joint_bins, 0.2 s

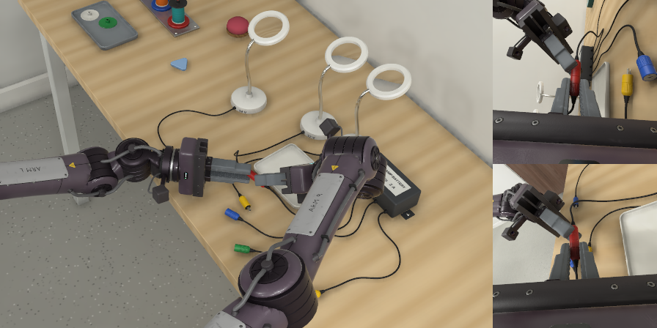R joints 98 25 -115 26 -61 81 -116, 685 -210 84, 7 86 -51, 78 -37 -51, 13. L joints 85 7 -116 50 29 28 -164, 690 -168 77, 27 -96 -3, -6 2 -100, 13. Torso joints 528. Camera -186 -461 1106, 64 21 -74, 36 -93 4

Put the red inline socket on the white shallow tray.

128 128 128 128 128 128 128 0 127 128 129 128 128 128 128 78 128
